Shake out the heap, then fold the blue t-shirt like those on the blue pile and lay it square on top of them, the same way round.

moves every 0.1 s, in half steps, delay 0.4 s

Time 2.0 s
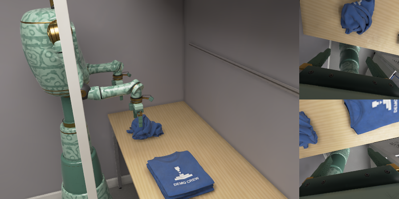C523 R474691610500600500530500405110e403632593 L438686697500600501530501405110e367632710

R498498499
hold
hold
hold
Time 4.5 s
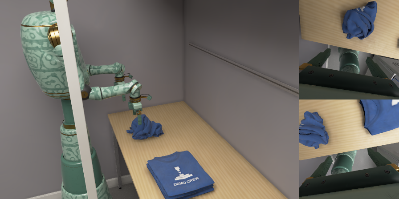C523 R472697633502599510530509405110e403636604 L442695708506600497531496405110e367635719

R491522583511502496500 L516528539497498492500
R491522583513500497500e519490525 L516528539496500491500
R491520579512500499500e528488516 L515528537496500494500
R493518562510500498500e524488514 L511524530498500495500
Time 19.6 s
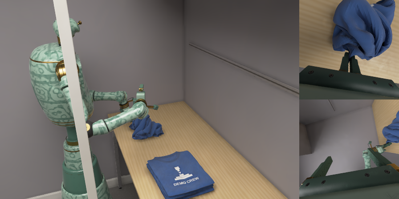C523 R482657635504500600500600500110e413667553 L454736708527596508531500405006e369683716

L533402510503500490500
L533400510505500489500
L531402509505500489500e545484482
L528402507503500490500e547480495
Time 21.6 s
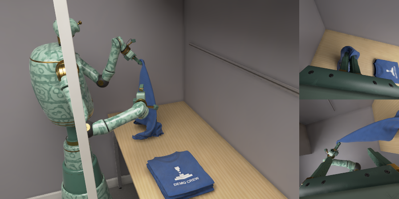C523 R482657635504500600500600500110e413667553 L478628716568570521530500405006e413654701

L504396504507500481500
L503394504505500480500
L500392500505500480500
L498392499505500482500e523428516
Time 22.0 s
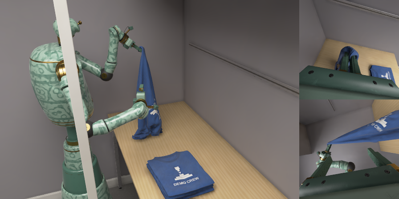C523 R482657635504500600500600500110e413667553 L480605716575561524530500405006e421640700

L498392499505500485500e520424522
L497392501506500483500e516428531
L499394502505500480500
L500394500505500482500e508424547
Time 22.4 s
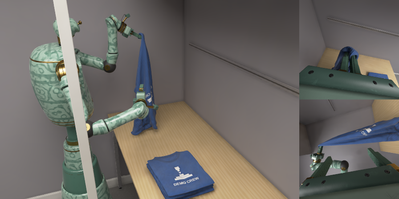C523 R482657635504500600500600500110e413667553 L481583716582550526530500405006e426625701

L500392500505500482500
L499392502505500480500
L499394502505500480500
L498394499505502482500e485420544
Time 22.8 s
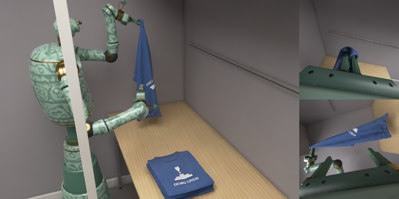C523 R482657635504500600500600500110e413667553 L481560717588539528531500405006e429608708

L498396499506502483500e479422541
L499414502505500485500e479438532
L499438502504500488500
L500468500
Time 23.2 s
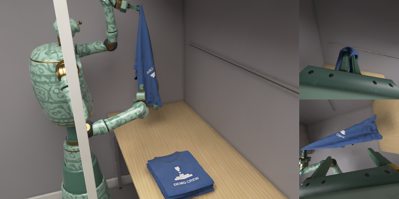C523 R482657635504500600500600500110e413667553 L481537717591527530531500405006e427590717

L498488499500502496500
hold
hold
hold
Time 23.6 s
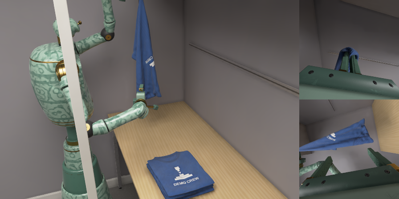C523 R482657635504500600500600500110e413667553 L481521717593519531531500405006e424579721

hold
hold
hold
hold
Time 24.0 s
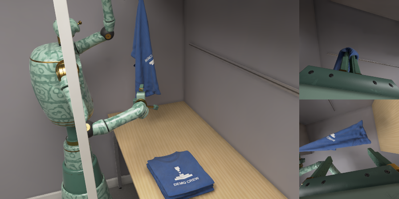C523 R482657635504500600500600500110e413667553 L481521717594517530530500405006e424580722

hold
hold
hold
hold
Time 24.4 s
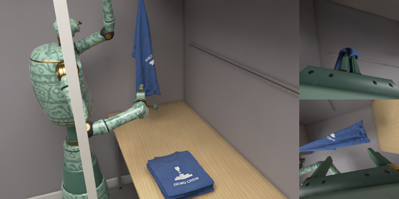C523 R482657635504500600500600500110e413667553 L481521717594517530530500405006e424580722

hold
hold
hold
hold
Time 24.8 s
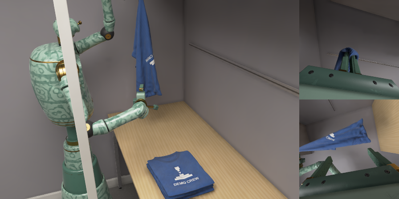C523 R482657635504500600500600500110e413667553 L481521717594517530530500405006e424580722

hold
hold
hold
hold
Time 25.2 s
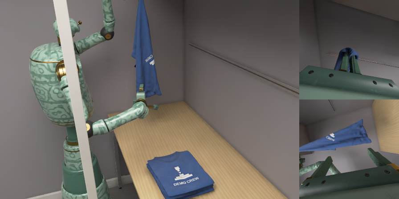C523 R482657635504500600500600500110e413667553 L481521717594517530530500405006e424580722

hold
hold
hold
hold
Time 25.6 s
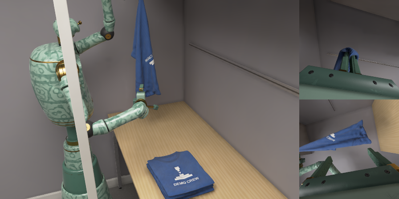C523 R482657635504500600500600500110e413667553 L481521717594517530530500405006e424580722

hold
hold
hold
hold
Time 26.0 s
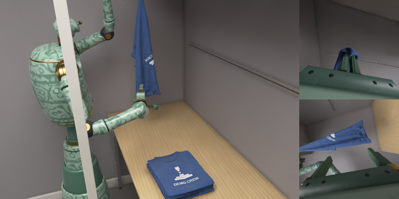C523 R482657635504500600500600500110e413667553 L481521717594517530530500405006e424580722

hold
hold
hold
hold
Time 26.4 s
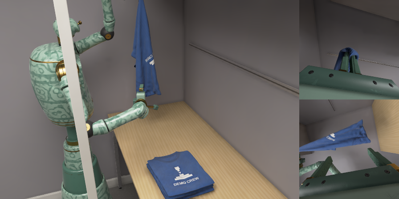C523 R482657635504500600500600500110e413667553 L481521717594517530530500405006e424580722

hold
hold
hold
hold
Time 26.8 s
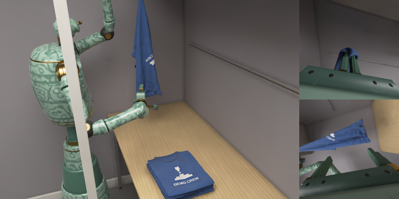C523 R482657635504500600500600500110e413667553 L481521717594517530530500405006e424580722

hold
hold
hold
hold
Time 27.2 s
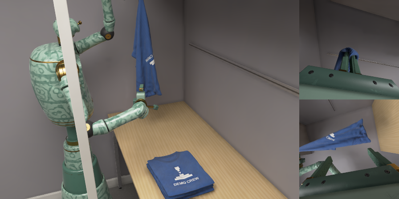C523 R482657635504500600500600500110e413667553 L481521717594517530530500405006e424580722

hold
hold
hold
hold
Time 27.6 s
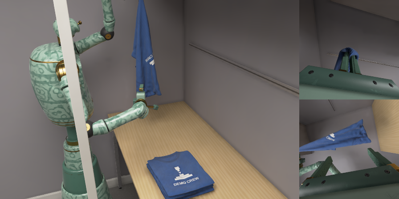C523 R482657635504500600500600500110e413667553 L481521717594517530530500405006e424580722

hold
hold
hold
hold
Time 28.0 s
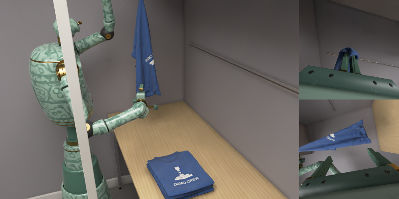C523 R482657635504500600500600500110e413667553 L481521717594517530530500405006e424580722

hold
hold
hold
hold
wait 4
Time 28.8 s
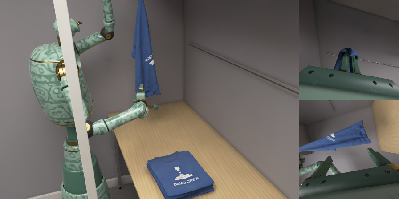C523 R482657635504500600500600500110e413667553 L481521717594517530530500405006e424580722

hold
hold
hold
hold
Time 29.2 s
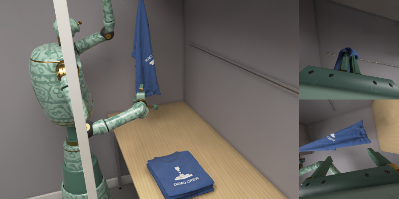C523 R482657635504500600500600500110e413667553 L481521717594517530530500405006e424580722

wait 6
R499500502500500500478 L500500500
R496498507496500494500 L503504499500498500500
R495494515493502487500 L506510496500496500500
R494492526487504482500 L510518494499494502500
R493490532483504476500 L512522495499494502500
R491490536482504473500 L514524494499494502500
R489490535482504473500 L516524495499494502500
R489490535481504475500 L516524495499492502500
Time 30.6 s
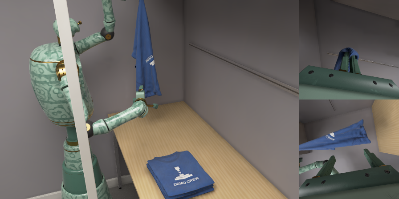C523 R481656637505504600506600496088e413667553 L482522716593518532532500405006e424581721

R491490536480504474500 L514524494498492504500
R492490534480504472500 L515526492498494504500
R492488534482504473500 L514526494499494502500
R492488534481504475500 L514524494499492502500
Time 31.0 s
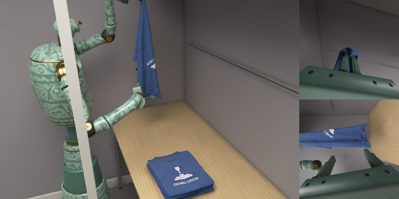C523 R479654645510516598525595482088e416666554 L486528715591520536537500407006e425585719

R492488534482504473500 L514524494499492502500
R492488534482504473500e518506522 L514524494499492502500
R492488534482504473500 L514524494499494502500
R492486534482506473500 L514524494499494502500
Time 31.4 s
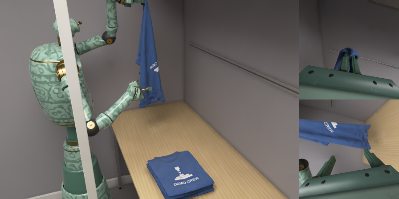C523 R478652652517527595542585469088e420665555 L489533714589522540542499409006e426587717

R492488534482506473500 L516524495498494504500
R492488534482504473500 L514524494498492504500e501504494
R492488534481504475500 L514524494499492502500e501506498
R492486534481504475500 L514524494499494502500
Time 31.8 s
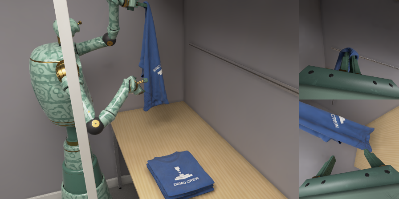C523 R477650659525534591555572458088e423665559 L493538713586524545546500411006e427589716

R494486535482504473500 L514524494499494502500
R494486535482504473500 L514524494497492501500
R492486534480504472500 L514524494499492502500
R493486532480504474500 L514524494499494502500
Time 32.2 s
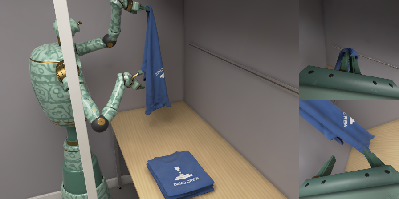C523 R475648667537541584567551446088e430667569 L497544711583526550551500414006e427591715

R492484534481504475500 L514524494499494502500
R492484534482504473500 L514524494499494502500
R493486532482504473500 L513524493499492502500
R494488526486504479500 L510518494499494502500
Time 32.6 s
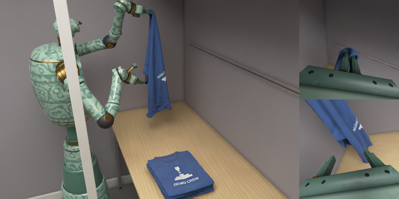C523 R474645674548543576573528438088e435667580 L500550710580528554556500417006e428593712

R495490520489502486500 L507512495499496502500
L502506496
R496498503499500497500
L498498499
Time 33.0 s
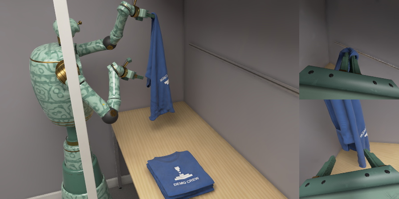C523 R472642681558543569574506433088e438666591 L504555709576530557560500420006e428594710

hold
hold
hold
hold
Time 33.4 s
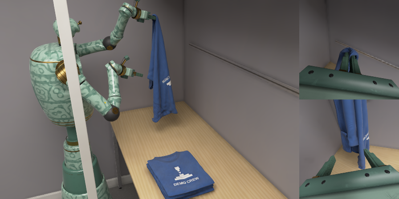C523 R472641683561542567574500433088e439666593 L504557708575531558561500421006e428594709

L497498501
hold
hold
L498498499
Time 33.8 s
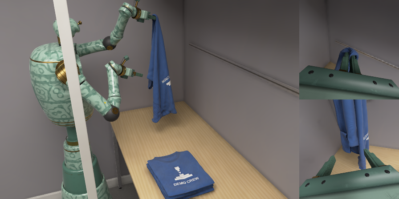C523 R472641683561542567574500433088e439666593 L504557708575531558561500421006e428594709

hold
hold
hold
hold
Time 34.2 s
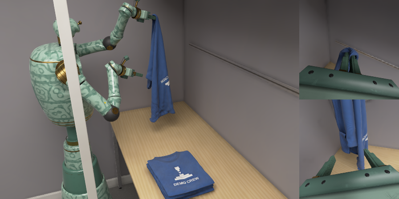C523 R472641683561542567574500433088e439666593 L504557708575531558561500421006e428594709

hold
hold
hold
hold
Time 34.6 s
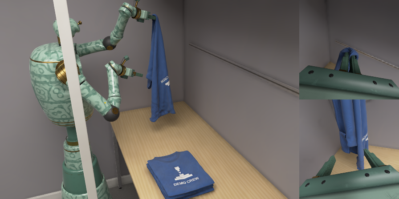C523 R472641683561542567574500433088e439666593 L504557708575531558561500421006e428594709

hold
hold
hold
hold
